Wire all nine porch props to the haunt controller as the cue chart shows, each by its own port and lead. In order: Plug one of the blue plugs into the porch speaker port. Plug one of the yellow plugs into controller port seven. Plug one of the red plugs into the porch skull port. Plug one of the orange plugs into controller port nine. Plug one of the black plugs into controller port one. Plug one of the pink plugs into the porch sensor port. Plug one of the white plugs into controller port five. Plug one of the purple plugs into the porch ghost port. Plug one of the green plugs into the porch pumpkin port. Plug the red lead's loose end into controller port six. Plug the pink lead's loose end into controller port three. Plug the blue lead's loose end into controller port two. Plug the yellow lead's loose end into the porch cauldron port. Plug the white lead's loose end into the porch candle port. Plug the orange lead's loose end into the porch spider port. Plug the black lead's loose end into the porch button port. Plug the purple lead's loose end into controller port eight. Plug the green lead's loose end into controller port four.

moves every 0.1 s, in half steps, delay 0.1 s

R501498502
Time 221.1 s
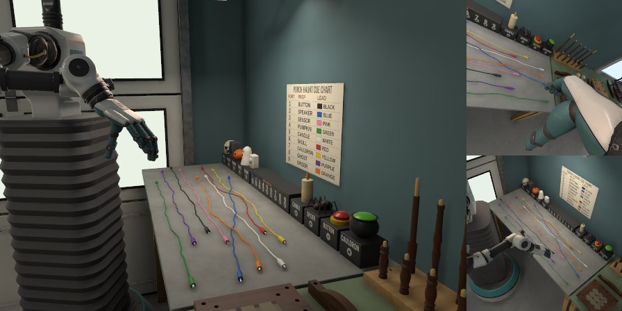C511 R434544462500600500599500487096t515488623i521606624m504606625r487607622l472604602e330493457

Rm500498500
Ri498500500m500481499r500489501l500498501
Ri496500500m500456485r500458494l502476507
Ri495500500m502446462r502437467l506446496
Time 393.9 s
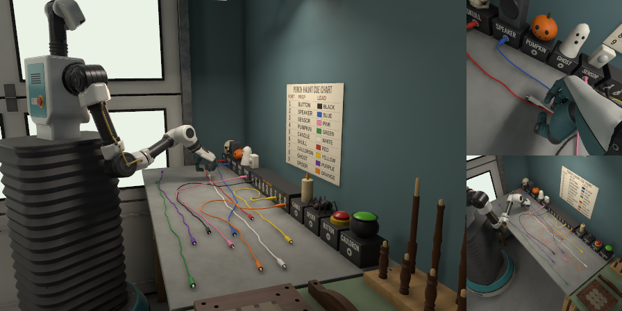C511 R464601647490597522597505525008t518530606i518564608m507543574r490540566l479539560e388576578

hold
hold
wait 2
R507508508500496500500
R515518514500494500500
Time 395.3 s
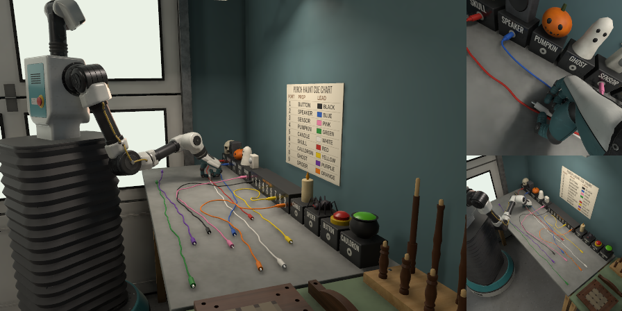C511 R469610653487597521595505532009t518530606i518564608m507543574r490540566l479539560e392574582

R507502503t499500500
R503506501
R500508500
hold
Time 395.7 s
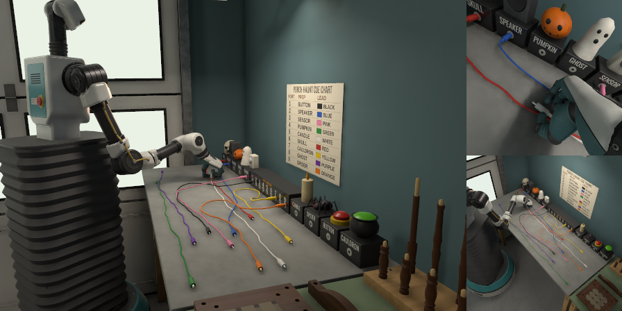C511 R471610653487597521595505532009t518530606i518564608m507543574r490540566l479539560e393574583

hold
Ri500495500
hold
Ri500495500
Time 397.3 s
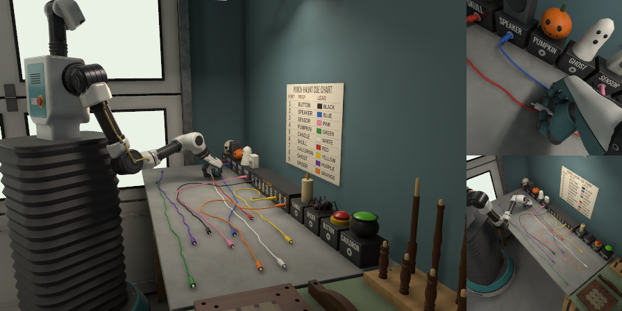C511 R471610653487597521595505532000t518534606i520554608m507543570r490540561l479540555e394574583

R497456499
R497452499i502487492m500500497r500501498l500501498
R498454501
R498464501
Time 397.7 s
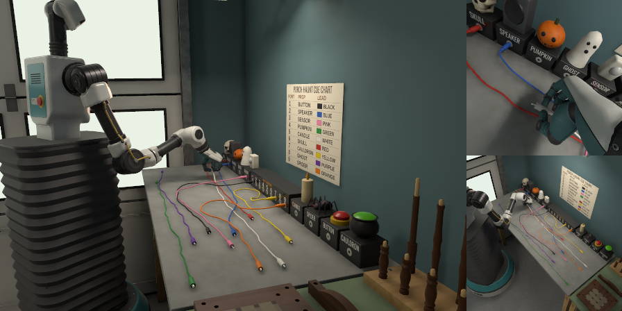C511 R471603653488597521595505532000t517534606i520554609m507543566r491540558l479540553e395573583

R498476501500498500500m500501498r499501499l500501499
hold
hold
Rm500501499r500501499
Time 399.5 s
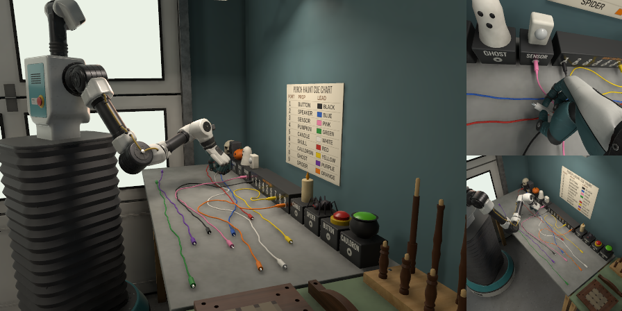C511 R480598621480594529593527475001t517534606i519555609m507545562r490542556l478542551e409565558

R507494465500518507500
hold
hold
hold
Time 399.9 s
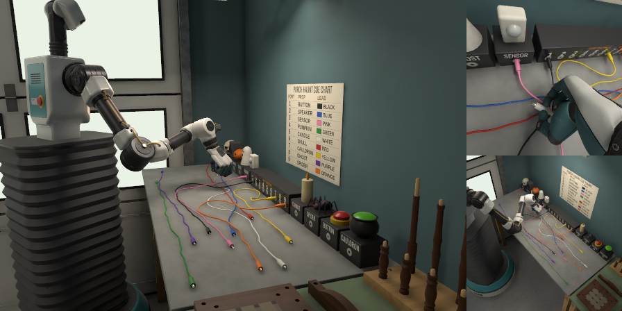C511 R482597615480593532588531465001t517534606i519555609m507545562r490542556l478542551e413560551

hold
B501500497
B507498486
B516494469
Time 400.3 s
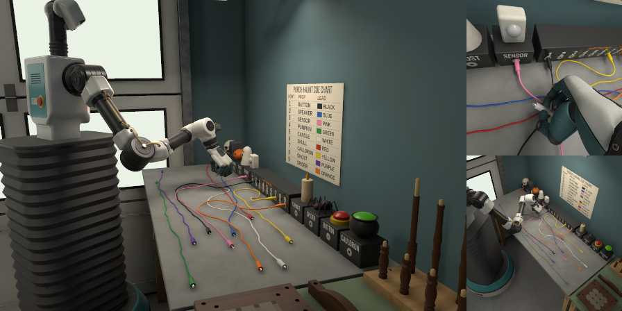C511 R482597615480593532588531465001t517534606i519555609m507545562r490542556l478542551e413560551

R503500501 B522491455
B523491452
B519493462
B510497481
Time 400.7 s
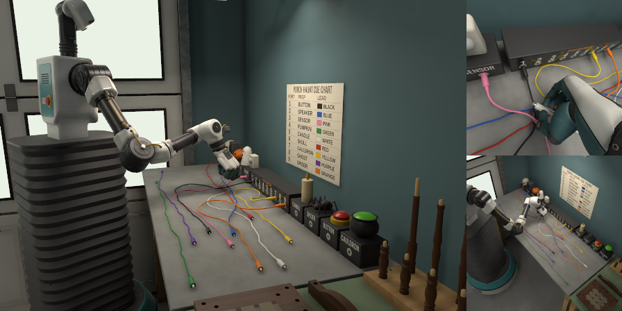C511 R491598600483593534583532454001t517534606i519555609m507545562r490542556l478542551e414560546

hold
hold
Rt500511494i503486491
hold
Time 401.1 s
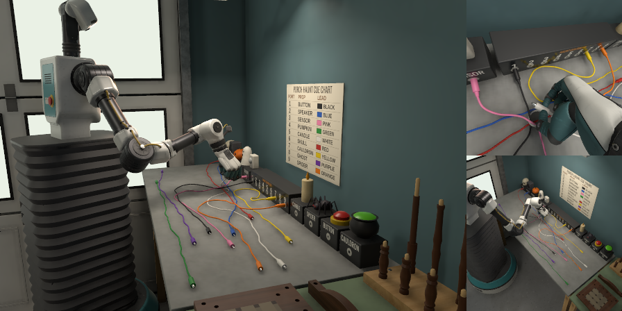C511 R491597598485593534582531453001t517534606i519555609m507545562r490542556l478542551e414559544

hold
hold
hold
hold
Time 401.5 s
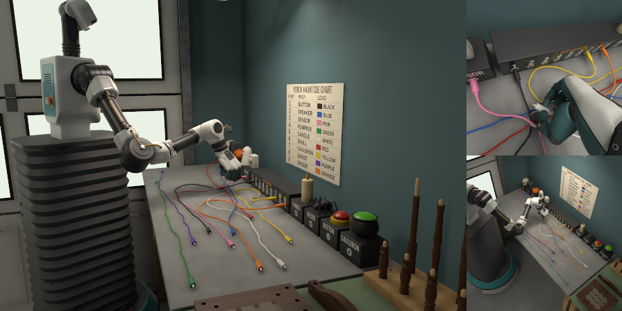C511 R492598598484593534582531453001t517534606i519555609m507545562r490542556l478542551e415560544

hold
R499496479499512498500
R505498457496524498500
R507496438496534498500
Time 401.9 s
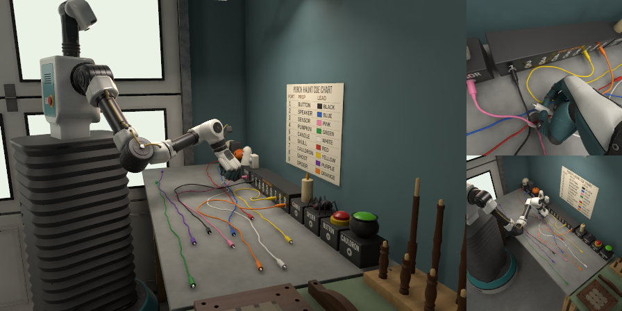C511 R492597596486593534580531449000t516534606i519554609m507545562r490542556l478542551e415559544

R507496430495538499500
R506496429493540497500
R507496430493540497500
R507496433493540497500
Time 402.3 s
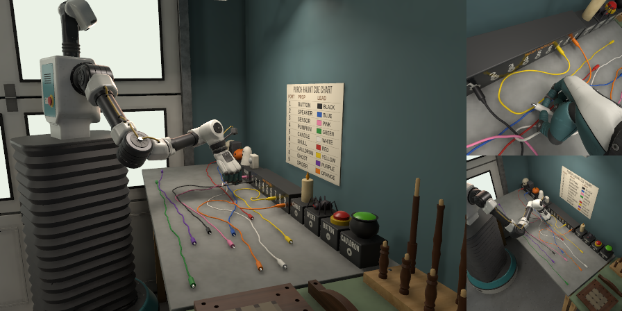C511 R494598582497594533565527429000t516534606i519554609m507545562r490542556l478542551e416553534

R508496432493540497500
R507498433493540497500
R506498431493540497500
R506496431495540496500
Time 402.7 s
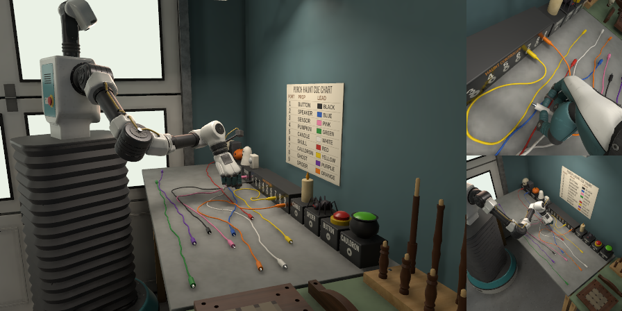C511 R497598571506595530547524415000t516534606i519554609m507545562r490542556l478542551e417546527

R508496432496540498500
R508496432495540499500
R508496432493540497500
R508496432493542497500
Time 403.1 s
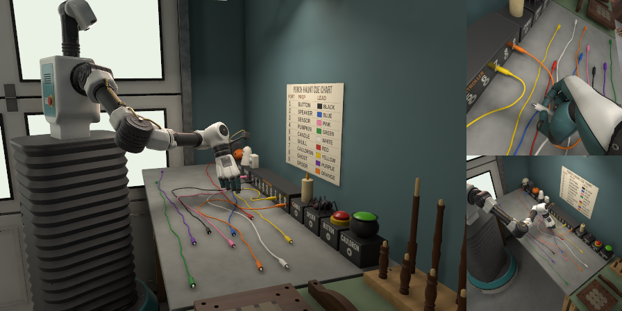C511 R499598555516596523520520404000t516534606i519554609m507545562r490542556l478542551e419538522

R508496439493536497500
R512502477496518498500
R516506523496496498500
R517510567497476499500
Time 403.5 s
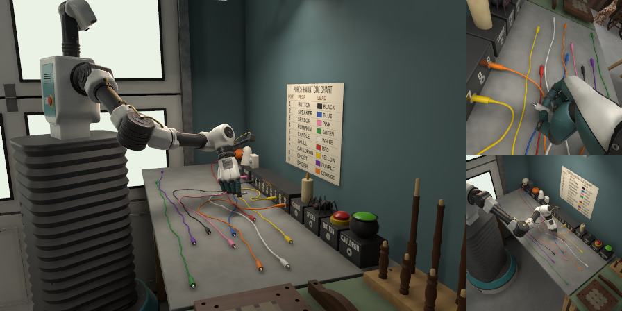C511 R502598546522596517502517401000t516534606i519554609m507545562r490542556l478542551e421536522

R516512586497466499500
R517516587499464498500
R519520575499470498500
R524522551500480500500
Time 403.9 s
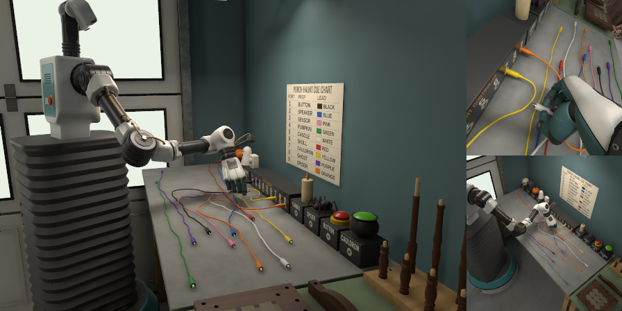C511 R505601562518596520522516404000t516534606i519554609m507545562r490542556l478542551e419552537

R524522528
R514514512
hold
hold
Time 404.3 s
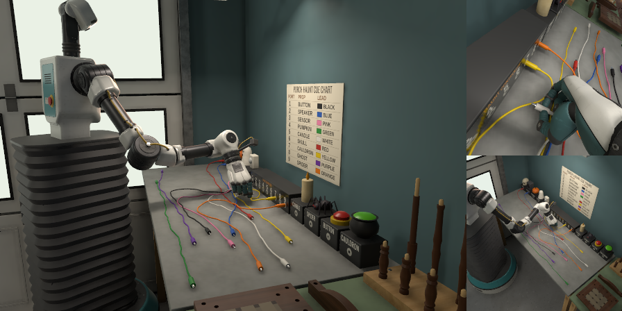C511 R509606567516596521528516405000t516534606i519554609m507545562r490542556l478542551e419558548

R497496499501500497500
hold
hold
hold
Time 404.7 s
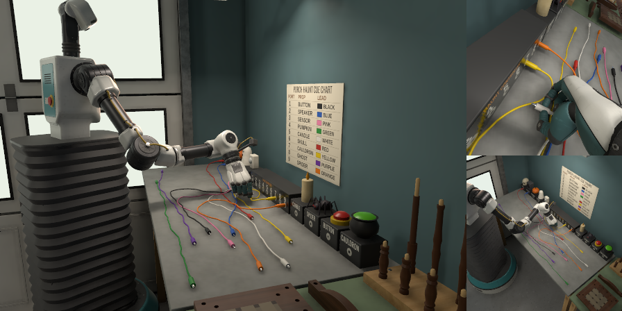C511 R509606567517596521528516405000t516534606i519554609m507545562r490542556l478542551e419558548

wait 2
R516496504
R533496508498502501500
R545498513t503512493
R543498514499502503500
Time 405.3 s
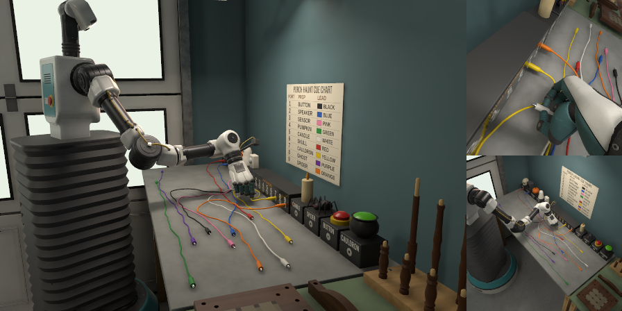C511 R512606568517596521528516405000t516534606i519554609m507545562r490542556l478542551e421558551

R533498513
R521496508500502500500
R512496504
R511494503
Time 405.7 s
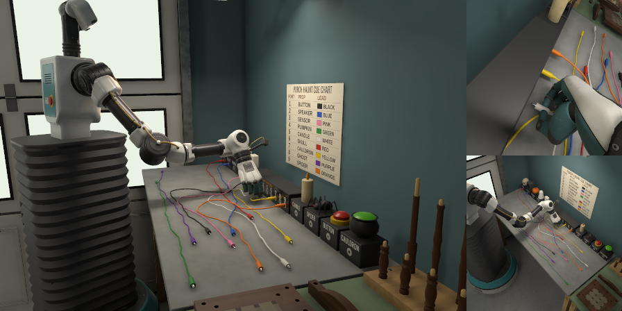C511 R519606570516597521527516405001t517534606i519554609m507545562r490542556l478542551e426557561

R509496504
R509496504
R508496505
R508494505
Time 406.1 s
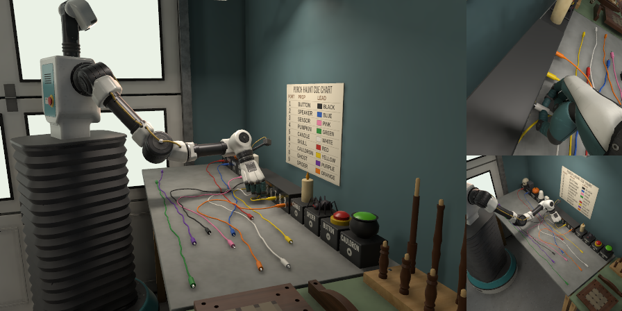C511 R521606571516597520526516405001t517534606i519554609m507545562r490542556l478542551e428556564

hold
R507496503
hold
hold
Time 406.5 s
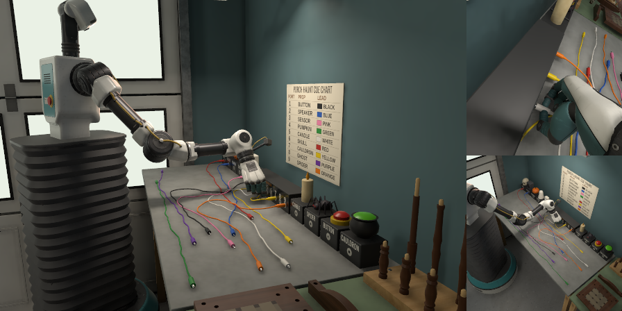C511 R522606571516597520526516405000t516534606i519555609m507545562r490542556l478542551e428556565

R505494504
hold
hold
R500494504
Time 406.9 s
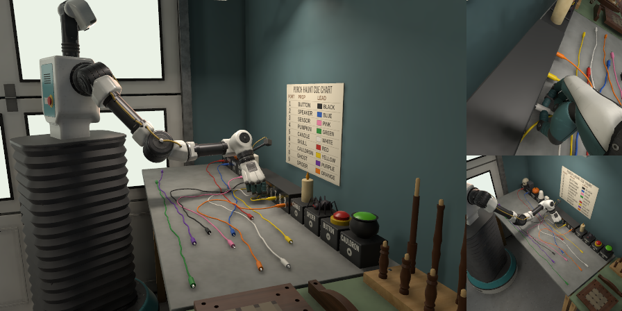C511 R522606571516597520526516405000t516534606i519555609m507545562r490542556l478542551e428556565

R496494505
R495496503
R498496504
R500496504
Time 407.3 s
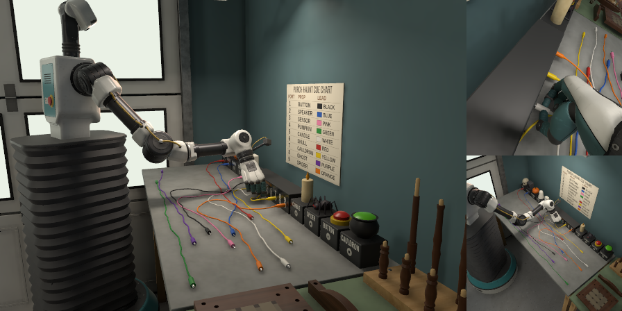C511 R522606571516597520526516405001t517534606i519554609m507545562r490542556l478542551e428556564

R503494505
hold
R506496506
R506496506
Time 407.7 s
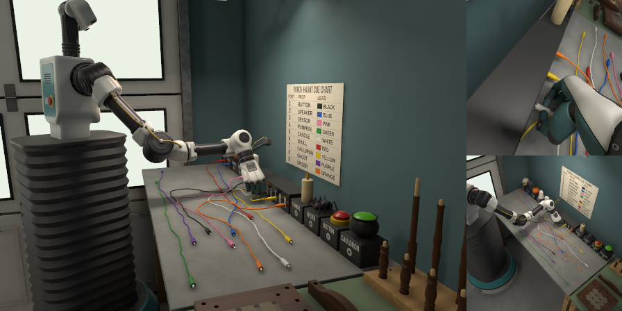C511 R522606571516597520526516405000t517534606i519554609m507545562r490542556l478542551e428556564

hold
hold
R499496503
R495498503
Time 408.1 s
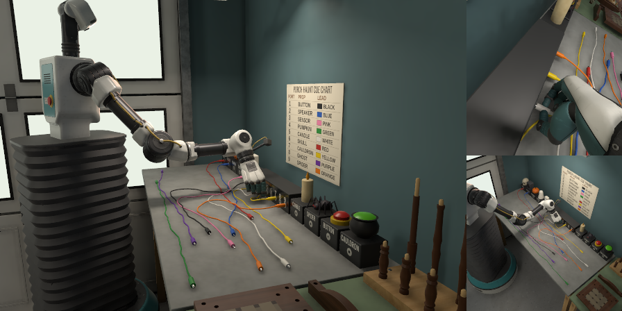C511 R522606571516597520526516405000t517534606i519555609m507545562r490542556l478542551e428556565

hold
hold
R500496504
R502496503
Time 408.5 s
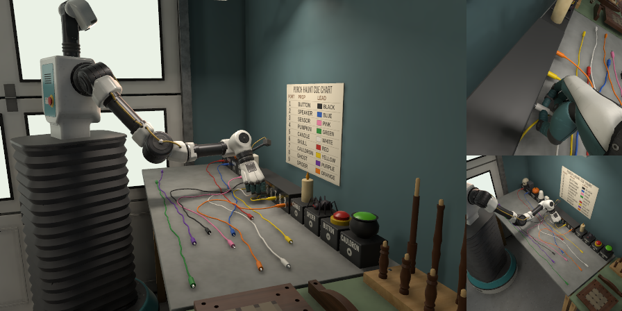C511 R521606571516597520526516405001t517534606i519554609m507545562r490542556l478542551e428556564

R505496504
R507496503
hold
hold
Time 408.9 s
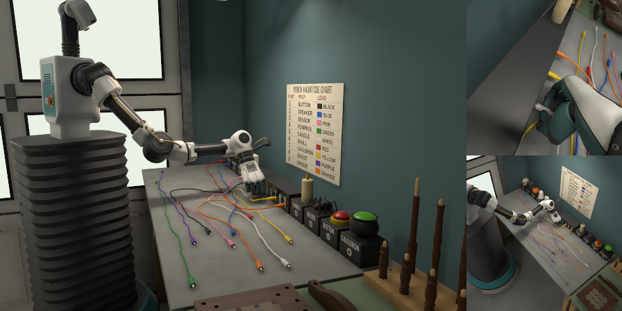C511 R522607571516597520526516405000t517534606i519555609m507545562r490542556l478542551e428556565

R505494504
hold
hold
R491494501
R479492496
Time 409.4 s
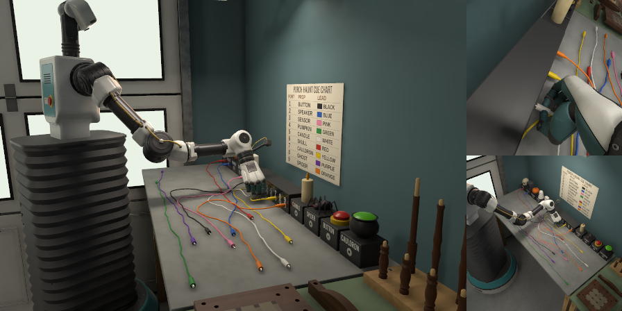C511 R522607571516597520526516405000t516534606i519555609m507545562r490542556l478542551e428556565

R464484491
R458474488
R449468484499500498500
R442472481497500499500
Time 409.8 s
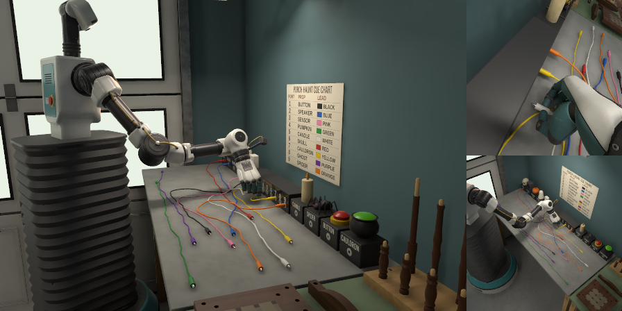C511 R518605571516597520526516405001t518534606i519554609m507545562r490542556l478542551e425558558

R435480474495498499500
R431490471493498497500
R428496469492498495500
R428498469491500496500
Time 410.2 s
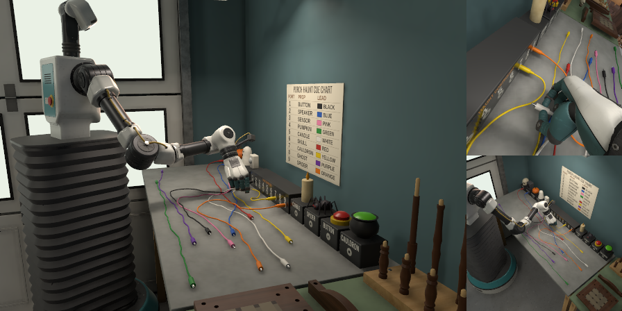C511 R507601566518597518527513405001t518534606i519554609m507545562r490542556l478542551e418556542

R430496469491500496500
R430498469492498498500
R428498469492498498500
R430500469493498497500
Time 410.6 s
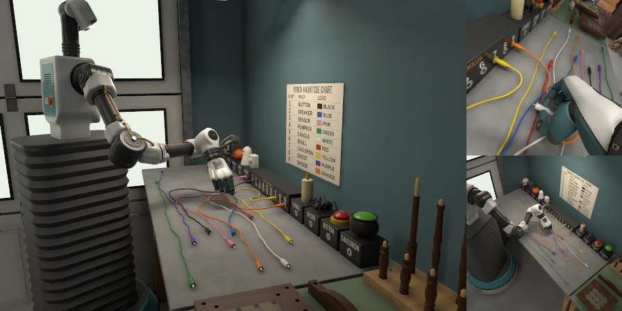C511 R493601559521597512528506404001t518534606i519554609m507545562r490542556l478542551e410550527

R443506476493500497500
R462512483493500497500
R484522493
R503530501
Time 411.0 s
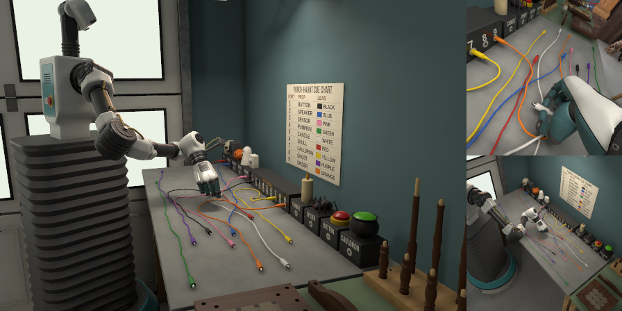C511 R481602553523597508529501404001t518534606i519554609m507545562r490542556l478542551e406543517

R515532505
R516528507
R514522508
R510514505
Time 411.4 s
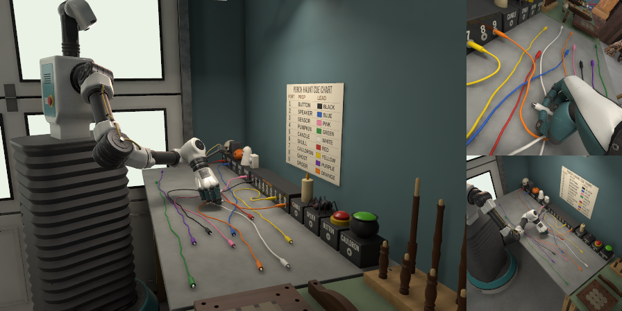C511 R482608553523597507529500404001t518534606i519554609m507545562r490542556l478542551e402552523

R507506503
hold
hold
hold
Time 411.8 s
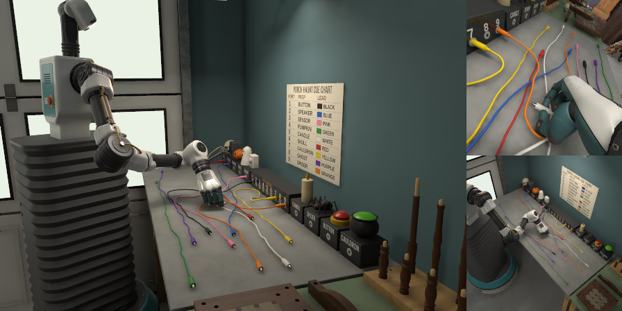C511 R484610554524597507529500404000t518534606i519554609m507545562r490542556l478542551e402554526

R499502503
Rt501511495i502488493m500500501
Rt501505498i501497496m500499505r500498502l501498502
Rt500498501i499506499m499501507r500498507l501498506
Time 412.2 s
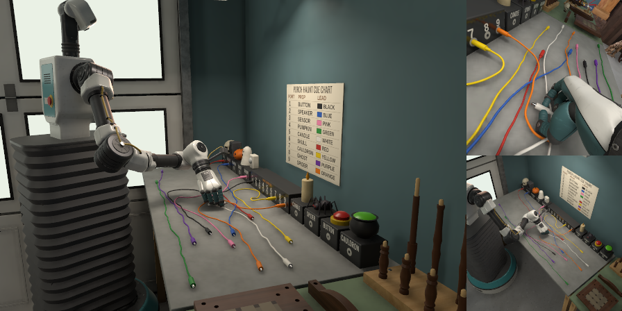C511 R484610554524597507529500404000t518534606i519554609m507545563r490542556l478542551e402555526

R498502501t500495500i498509499m499499509r500498509l501498507
Ri498509500m500499507l500499505
Rt499495500i498507500r500500503
Rt499497501i499505500l500500501
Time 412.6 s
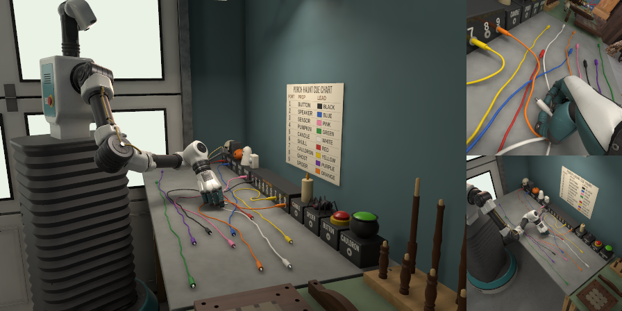C511 R484611554524597507529500404007t518531606i518562607m506544573r490540565l479539558e401555526

hold
Rt500502500i500498500
R498500501t500507498i501492498m500500497r500500498l500500498
R498502501t501511496i502488496r500500497l501500497
